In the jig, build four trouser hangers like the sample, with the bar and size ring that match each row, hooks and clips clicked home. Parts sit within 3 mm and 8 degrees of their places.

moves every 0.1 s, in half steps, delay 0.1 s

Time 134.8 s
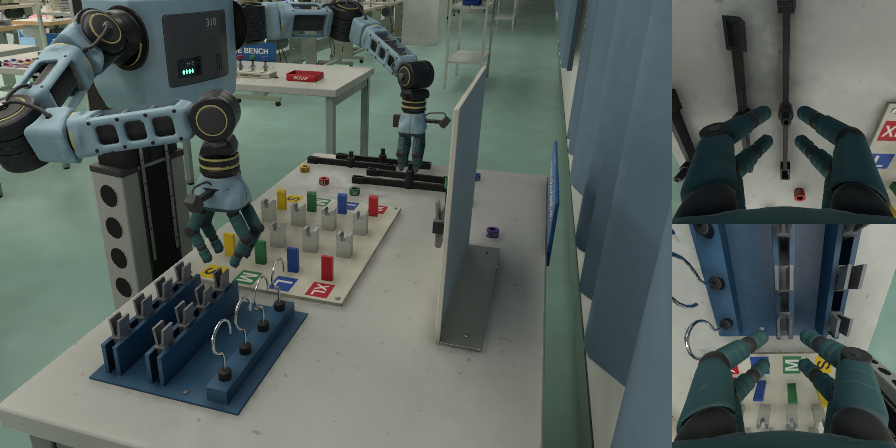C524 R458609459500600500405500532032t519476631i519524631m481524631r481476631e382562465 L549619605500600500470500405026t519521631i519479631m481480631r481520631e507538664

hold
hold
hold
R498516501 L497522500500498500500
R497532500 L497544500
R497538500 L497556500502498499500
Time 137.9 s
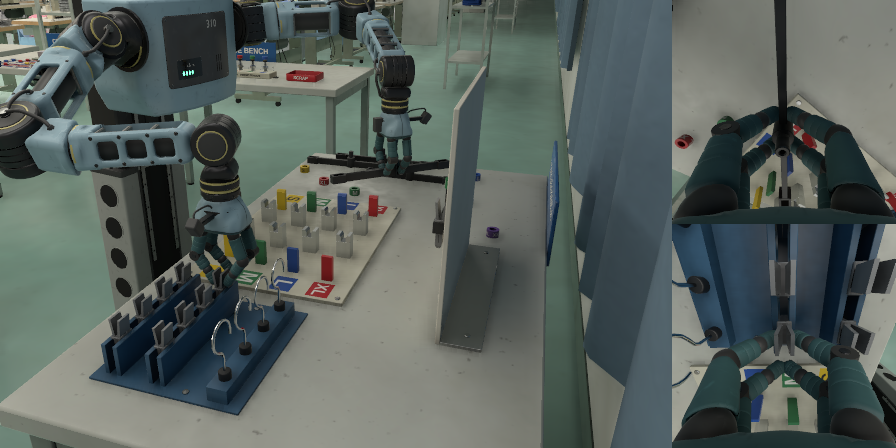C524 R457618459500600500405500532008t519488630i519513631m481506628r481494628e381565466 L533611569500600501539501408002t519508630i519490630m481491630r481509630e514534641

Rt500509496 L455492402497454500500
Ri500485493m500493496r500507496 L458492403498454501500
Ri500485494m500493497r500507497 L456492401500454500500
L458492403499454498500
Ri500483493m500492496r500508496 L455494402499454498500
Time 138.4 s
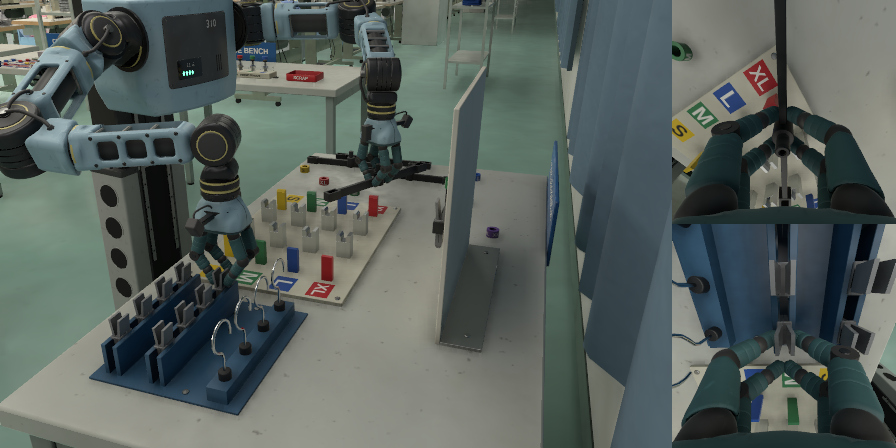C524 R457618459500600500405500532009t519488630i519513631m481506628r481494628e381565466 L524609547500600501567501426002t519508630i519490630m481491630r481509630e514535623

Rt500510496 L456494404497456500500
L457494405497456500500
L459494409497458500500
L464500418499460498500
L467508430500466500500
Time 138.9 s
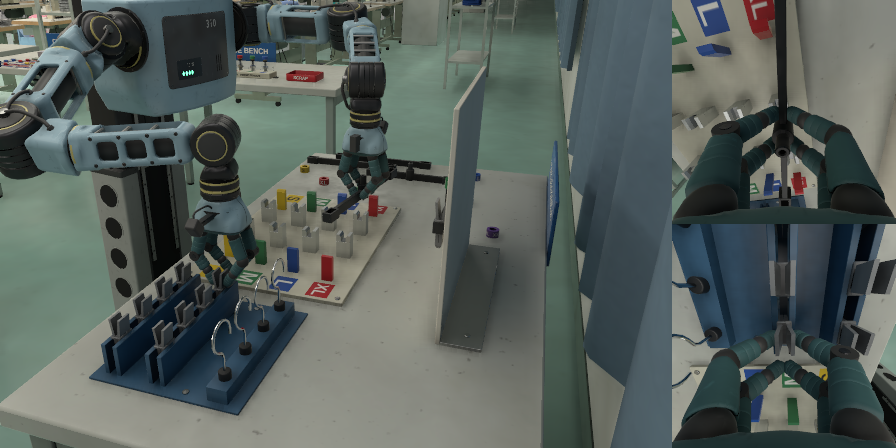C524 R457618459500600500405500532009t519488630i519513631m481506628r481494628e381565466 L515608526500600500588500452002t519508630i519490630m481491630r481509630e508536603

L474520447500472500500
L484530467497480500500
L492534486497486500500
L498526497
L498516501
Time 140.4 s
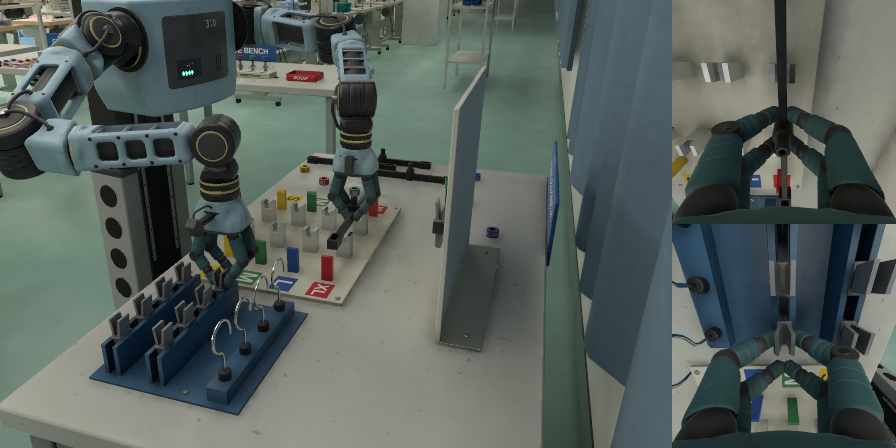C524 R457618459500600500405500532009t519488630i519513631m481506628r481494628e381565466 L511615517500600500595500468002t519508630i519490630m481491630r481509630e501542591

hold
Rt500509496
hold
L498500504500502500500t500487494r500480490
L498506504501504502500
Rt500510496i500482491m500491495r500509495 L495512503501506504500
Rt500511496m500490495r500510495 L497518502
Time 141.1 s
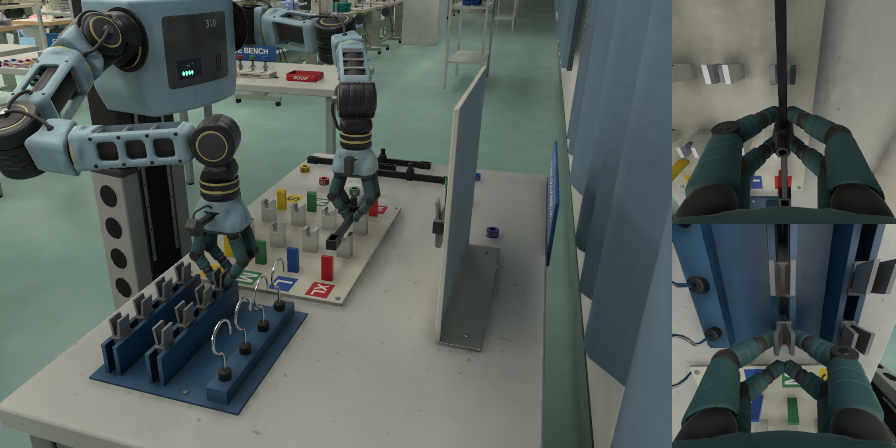C524 R457618459500600500405500532009t519488630i519513631m481506628r481494628e381565466 L511616517499600500594501467002t519508630i519490630m481491630r481509630e501542592

L497520502
L498520504i500521488m500520489r500481490
L498514504
hold
Rt500510496i500483492m500491496r500509496 L500502503
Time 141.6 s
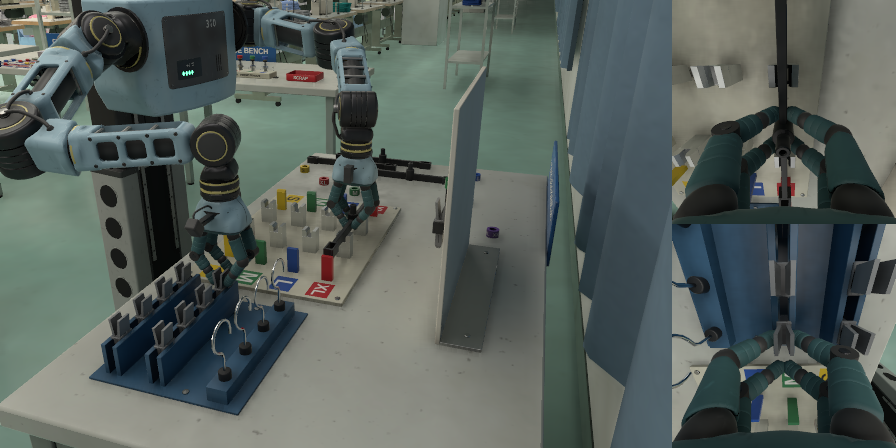C524 R457618459500600500405500532008t519488631i519513630m481506628r481494628e381565466 L510620517498600500594502466002t519508630i519490630m481491630r481509630e500544591

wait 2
Ri500484493m500492496r500508496
R498492504 Lt500490496i500516492m500515493r500485493
R498466504t500509496 L498502504t500497499i500506498m500505498r500495498
R500434503 L498504504t500501500i500499500m500499500r500501500
R500402503 Lt500503500i500497500m500497500r500503500
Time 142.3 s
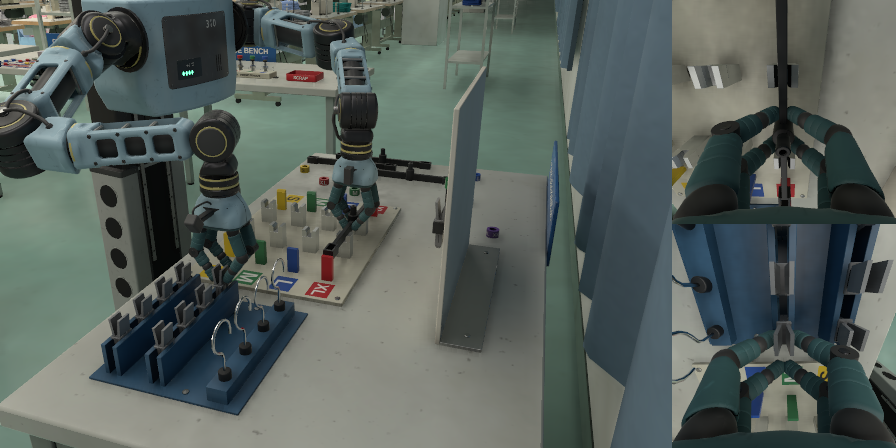C524 R457615459500600500405500532009t519488630i519513631m481506628r481494628e381564466 L510621517498600500594502466004t519509631i519489630m481490630r481510630e500545591

R500382503 L500496503t500505500i500495500m500495500r500505500
R502382506t500511496i500482492m500490495r500510495e518462487 L500466503t500510500i500491500m500491500r500509500
R505396514i500481491m500489494r500511494e522458487 L501434504i500493500m500493500
R523424540t500512495e538462488 L501412509500496500500t500505500
R542452569e555472491 L503410518500490500500
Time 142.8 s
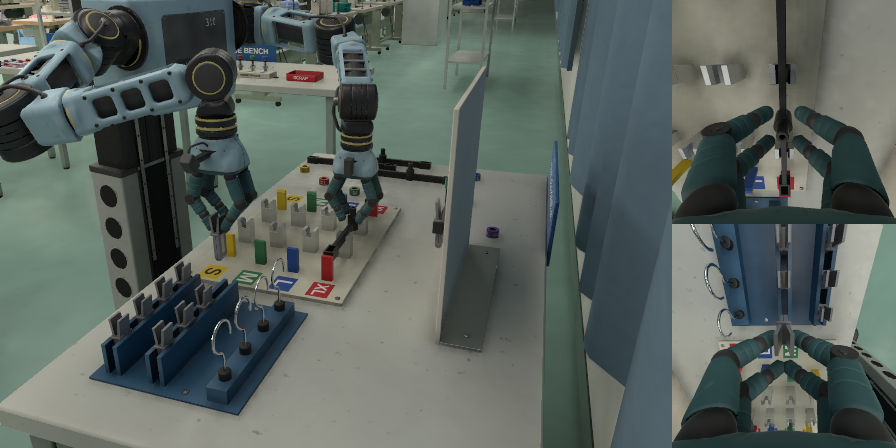C524 R458593460500600500405500532008t519488630i519513630m481506628r481494628e383557463 L510615517498600500594502466022t519519631i519481631m481481631r481519630e501542591

R559476593t500511496i500482492m500490495r500510495e570478494 L511428536500482500500
R569492608e582486501 L520454559502474499500
R574500614e592492508 L528478581502468499500i500500501r500500501
R574504617t500510496i500483492m500491496r500509496e598496516 L532492593503464500500t500501501i500499501m500498501r500501501
R572506615502500499500i500484493m500492496r500508496e597494522 L536502602501460502500t500501500
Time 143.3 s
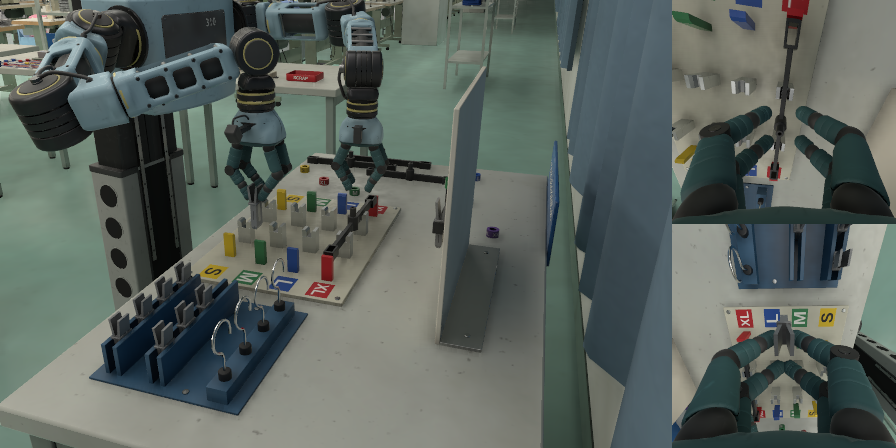C524 R472589480500600499405500532008t519488631i519513631m481506628r481494628e398553462 L514603528499600500598501482024t519520631i519480631m481481631r481520631e507534601

R571506614t500509496i500485493m500493496r500507496e599488528 L538506608500456500500t500501500
R569506610t500509497m500493497r500507497 L541510613500454500500
R568506609e596488542 L541510616502452499500
R567506607e594486549 L542512617503452500500
R565506606i500486494m500494497r500506497e591486555 L542510617503452500500
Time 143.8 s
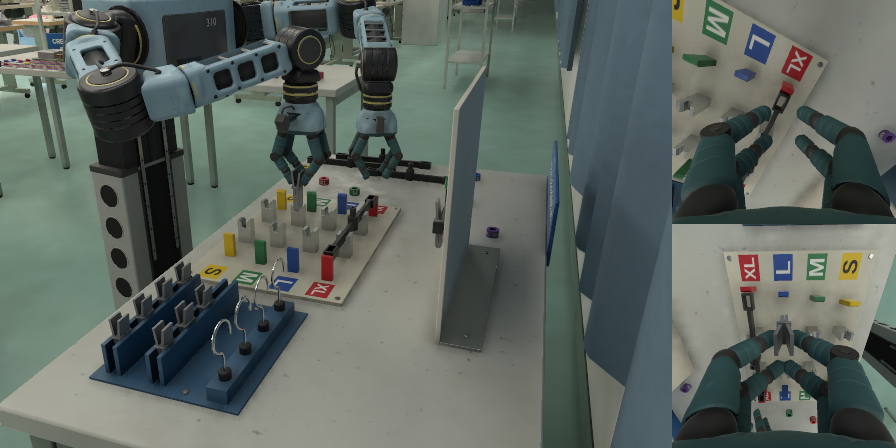C524 R488591503499600500405499532009t519488631i519513631m481506628r481494628e419551468 L523605550499600500599501514026t519521631i519479631m481479631r481521631e514531622

R563506602t500508496i500487494m500495497e586494562 L543510619503452500500
R564506600t500507497i500488495m500496498r500504498 L542510617502452499500
R562506598i500489495 L541510616500452500500
R561506596t500508497i500486494m500493497r500506497 L541510616500452500500e481500587
R557506594t500510496i500484493m500491496r500509496 L541510616502452499500
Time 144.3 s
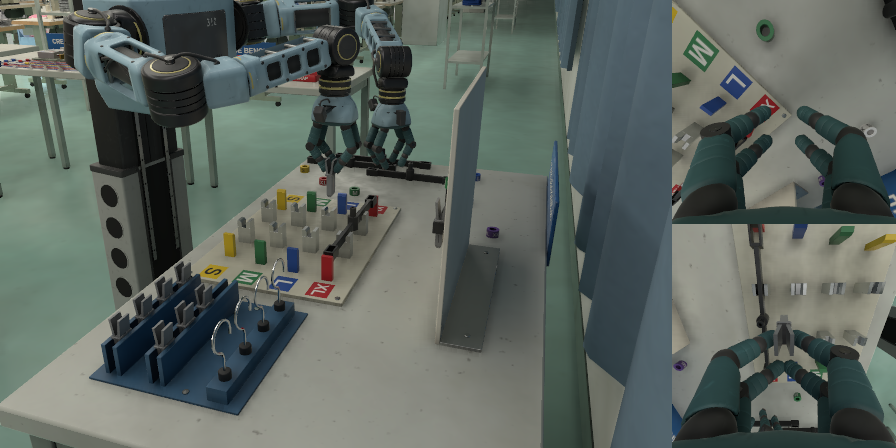C524 R502592524499600500405499532009t519488631i519513631m481506628r481494628e438549481 L533607575499600500588501548026t519521631i519479631m481479631r481521631e513531644

R555506588i500483493 L539510617502452499500
R552506583 L541510616502452499500
R549506578 L541510616502452499500
R546506571 L540510614502452499500
R541508564 L538510613502452499500
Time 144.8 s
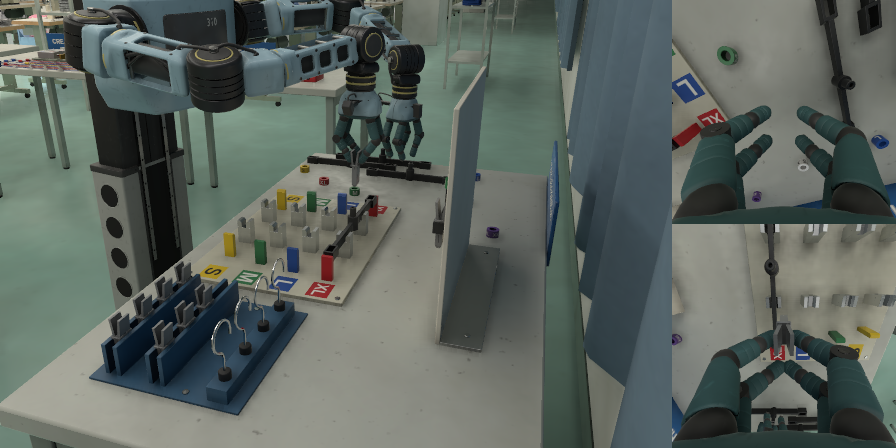C524 R514594543499600500405499532009t519488631i519512631m481506628r481494628e450548499 L543609600500600499565501576026t519521631i519479631m481479631r481521631e507533663

R535514556i500485493m500492496r500507496 L538516608502454499500
R528520546 L534524599502458499500
R520532532 L524536571502466499500
R511538519 L513542542502476499500
R503532508 L504534517
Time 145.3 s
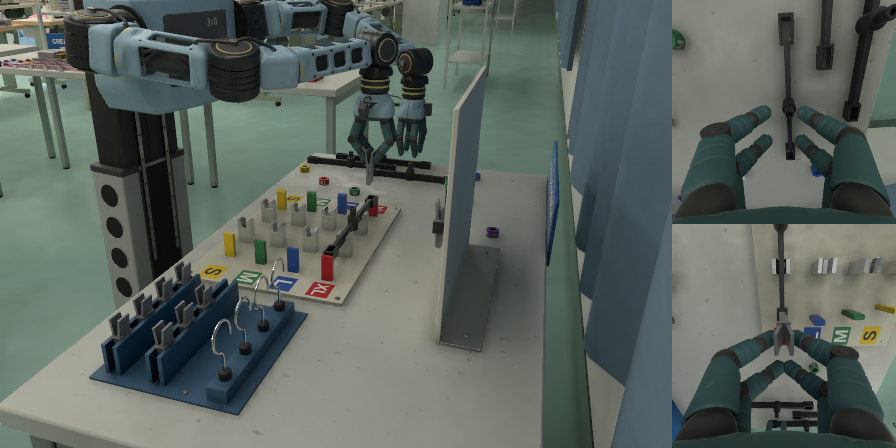C524 R522598553499600500405499532009t519488631i519513631m481506628r481494628e456547513 L551615620500600500539500592026t519521631i519479631m481479631r481521631e501536673

R498520501 L499522506
R497510500 L497510500
R497504500 L497504500500500500500
L497500500
hold
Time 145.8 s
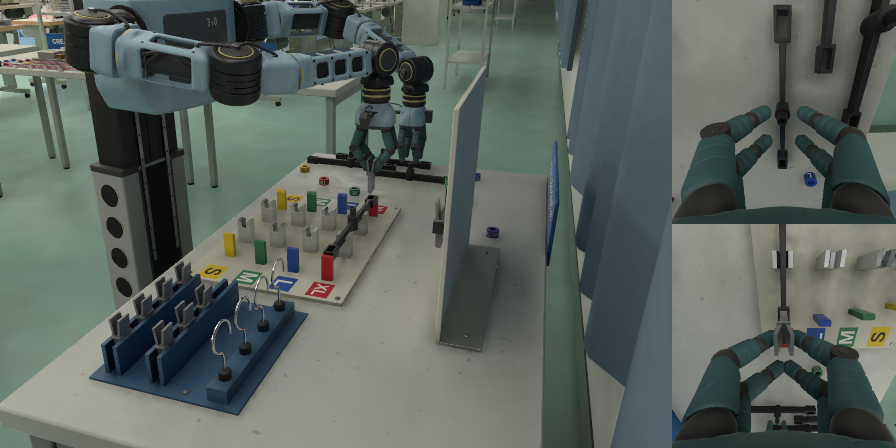C524 R522602554500600500405500532009t519488631i519513631m481506628r481494628e456548515 L551619622500600500535500594026t519521631i519479631m481479631r481521631e501537673

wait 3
L496498498
R495498496 L495498496
hold
L497496495
hold
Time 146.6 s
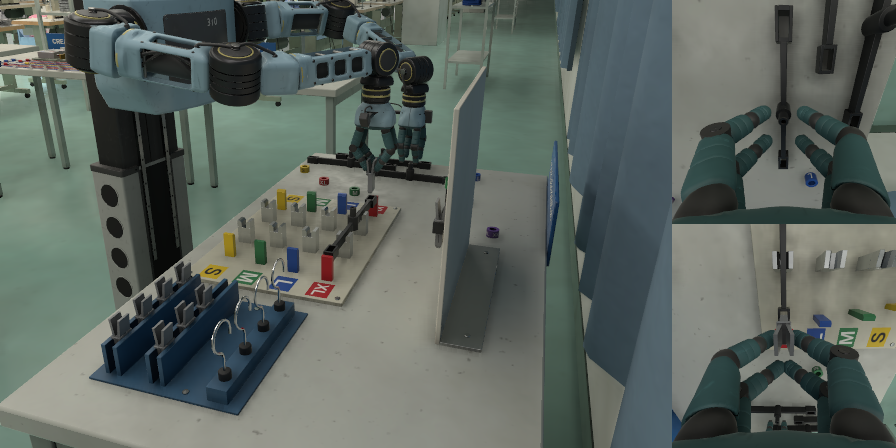C524 R522602554500600500405500532009t519488631i519513631m481506628r481494628e456549515 L551619621500600500536500593026t519521631i519479631m481479631r481521631e501537673

hold
L497498500
hold
R496504501 L497514500e507498493
R497512502 L497536500e512500486
R497516502498498501500 L497550500500498500500e513506481
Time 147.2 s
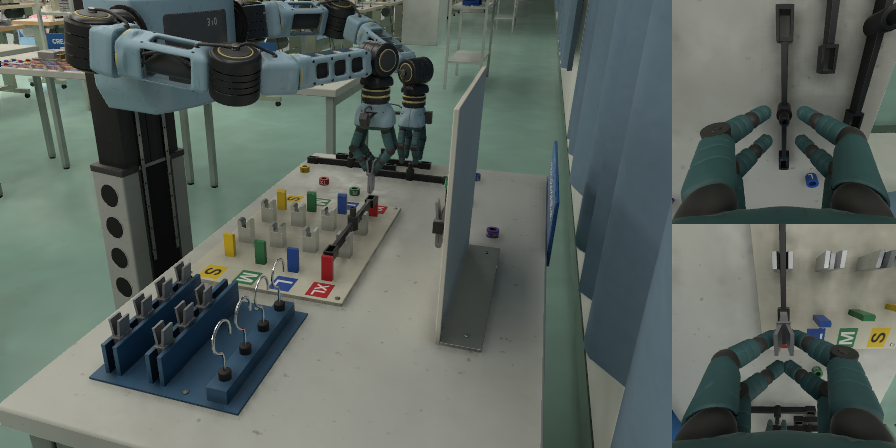C524 R522603554500600500405500532009t519488631i519513631m481506628r481494628e456549515 L551620621500600500535500593026t519521631i519479631m481479631r481521631e501537673

R498518501 L497554500
R497518500 L497544500
R496518498 L497532500t500499500i500502500m500502500r500498500
R494512499 L497520500t500495500i500506500m500506500r500494500
R496506498 L497512500
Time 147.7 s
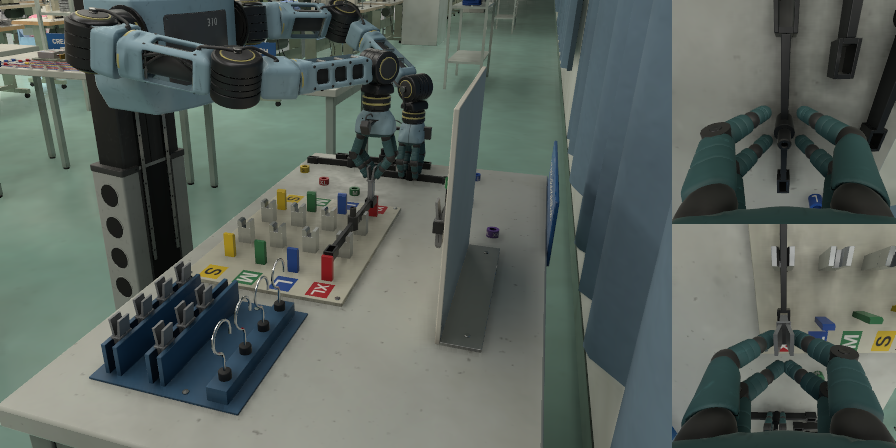C524 R522607554499600499405499531009t519488631i519513631m481506628r481494628e456550516 L551630621500600500535500594024t519520631i519480631m481480631r481520631e503539669

Lt500495500i500506500m500506500r500494500
Lt500495500i500506500m500506500r500494500
L497500500t500495500i500506500m500506500r500494500
Lt500495500
Lt500497499i500506498m500506498r500494498
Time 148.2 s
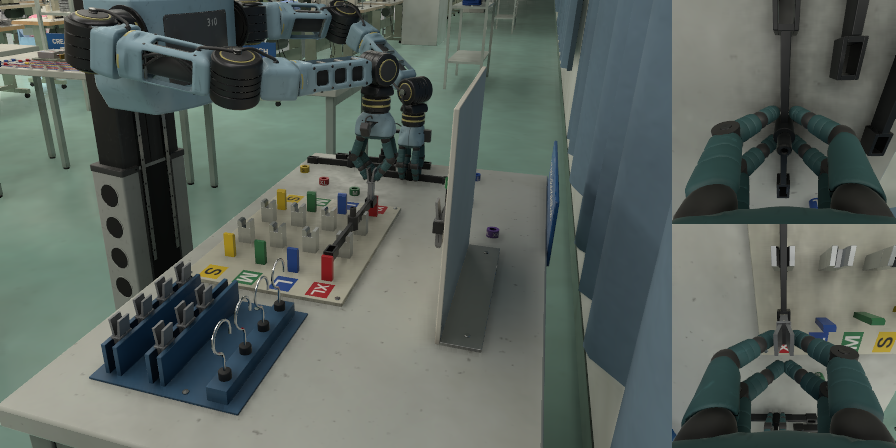C524 R522607554499600499405499531009t519488631i519513631m481506628r481494628e456551516 L551632621500600500535500594007t519512631i519489631m481489632r481511632e504539669

Lt500492496i500514493m500514493r500486493
R497504500 Lt500488494i500520489m500521489r500480489
R496524501 Lt500489495i500517491m500518491r500482491
R494542499t500507497i500488495m500494497r500506497 Lt500487494i500522488m500523488r500478488
R496546498t500502499i500497499m500498499r500502499 Lt500485492i500524486m500525485r500475485
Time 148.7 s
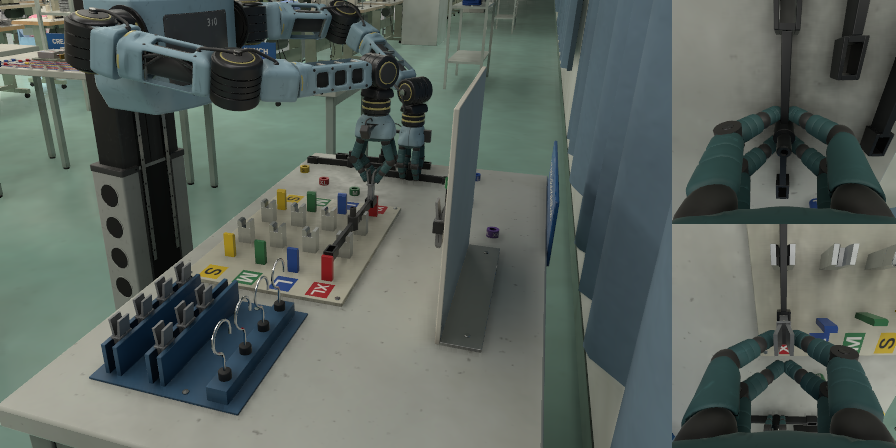C524 R522610554499600499405499531009t519488631i519513631m481506628r481494628e455551517 L551632621500600500535500594003t519510630i519491630m481491631r481509631e504539669

R496538498t500499500i500501500m500501500r500499500 L497490500t500484492i500525486m500526485r500474485
Rt500497500i500503500m500503500r500497500 L497462500500502500500t500485492
R496502501t500495500i500505500m500507501r500494501 L491434494500506500500i500525485
R494468499t500489500i500511500m500513502r500487502 L475418479500516500500
R492438496t500492500i500509500m500513502r500487502 L455418458500526500500
